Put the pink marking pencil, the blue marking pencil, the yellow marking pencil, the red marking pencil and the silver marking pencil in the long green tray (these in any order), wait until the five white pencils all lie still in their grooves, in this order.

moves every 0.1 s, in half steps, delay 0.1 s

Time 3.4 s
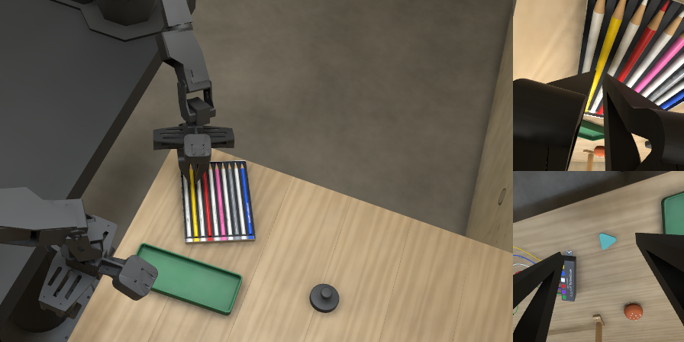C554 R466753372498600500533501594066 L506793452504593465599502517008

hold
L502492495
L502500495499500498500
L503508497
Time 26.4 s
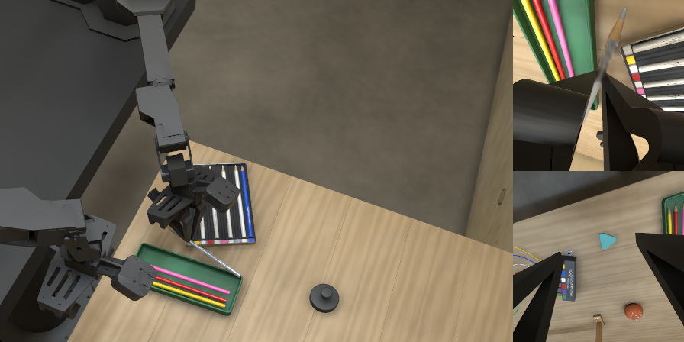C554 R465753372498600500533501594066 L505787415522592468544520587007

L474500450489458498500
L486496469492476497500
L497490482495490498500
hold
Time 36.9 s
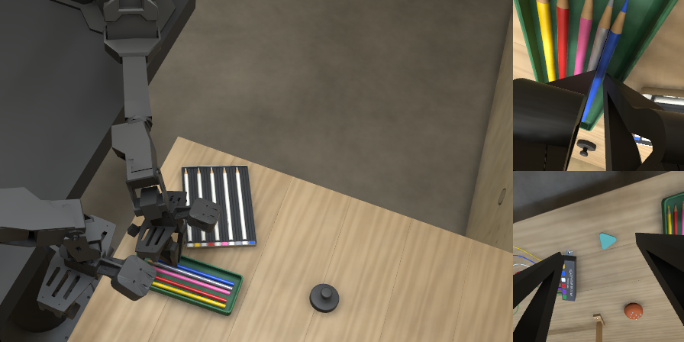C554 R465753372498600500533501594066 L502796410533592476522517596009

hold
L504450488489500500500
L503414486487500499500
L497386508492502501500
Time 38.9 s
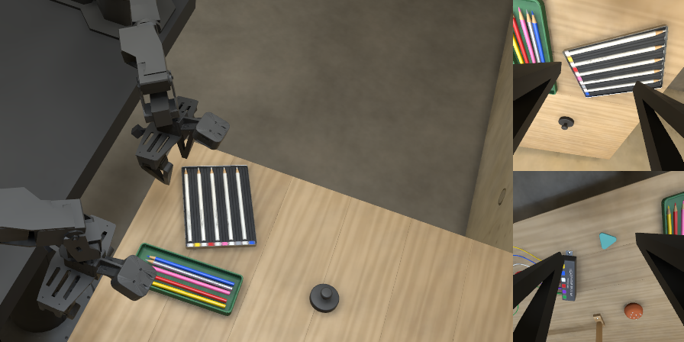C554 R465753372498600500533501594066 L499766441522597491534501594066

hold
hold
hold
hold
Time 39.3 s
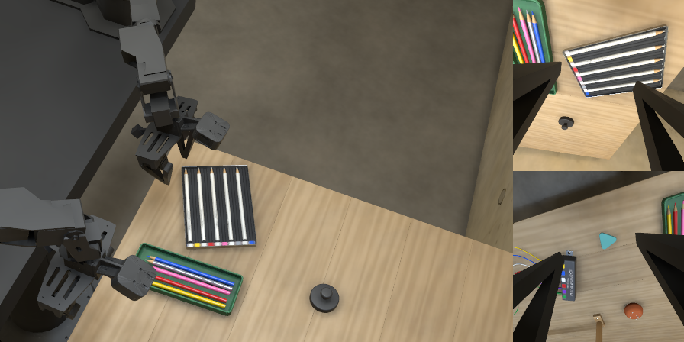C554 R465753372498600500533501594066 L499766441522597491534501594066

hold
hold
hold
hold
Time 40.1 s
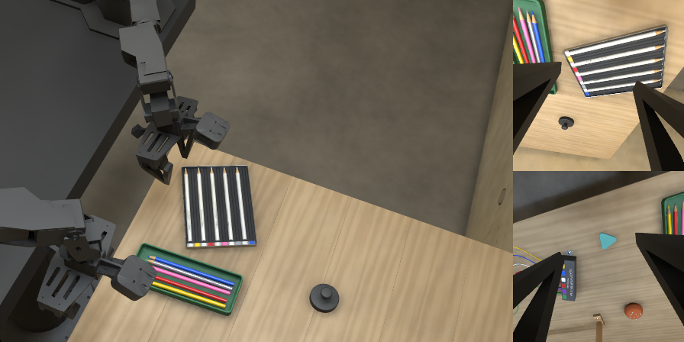C554 R465753372498600500533501594066 L499766441522597491534501594066

hold
hold
hold
hold
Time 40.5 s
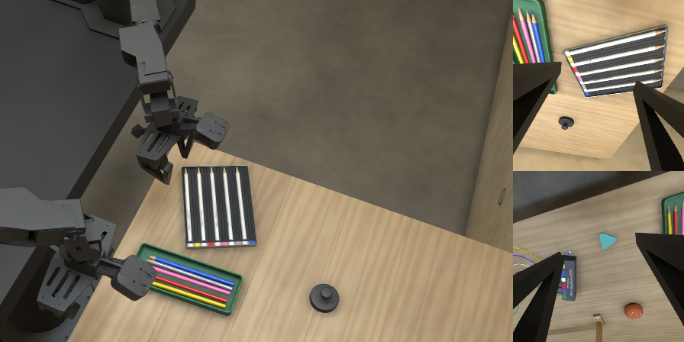C554 R465753372498600500533501594066 L499766441522597491534501594066

hold
hold
hold
hold
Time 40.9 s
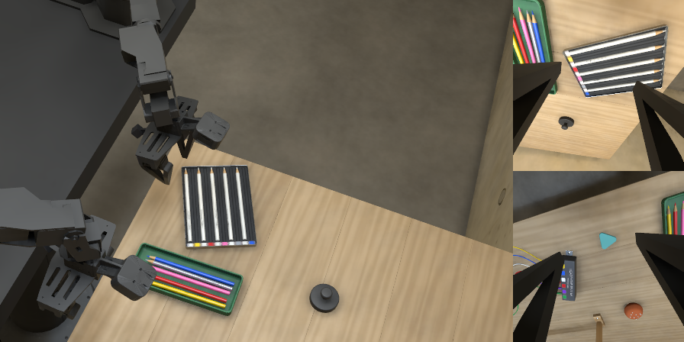C554 R465753372498600500533501594066 L499766441522597491534501594066

hold
hold
hold
hold
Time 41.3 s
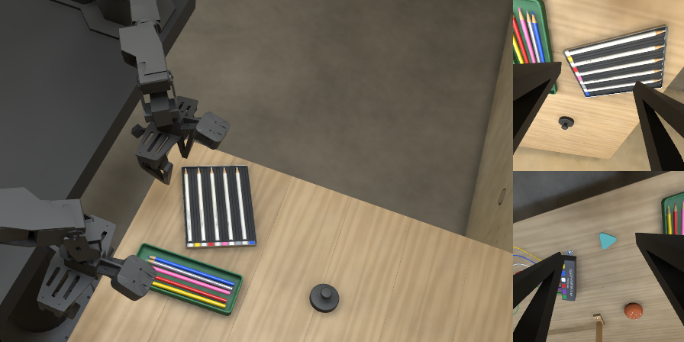C554 R465753372498600500533501594066 L499766441522597491534501594066

hold
hold
hold
hold
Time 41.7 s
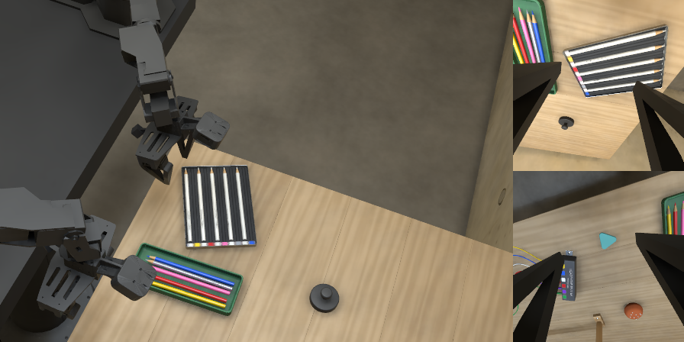C554 R465753372498600500533501594066 L499766441522597491534501594066

done
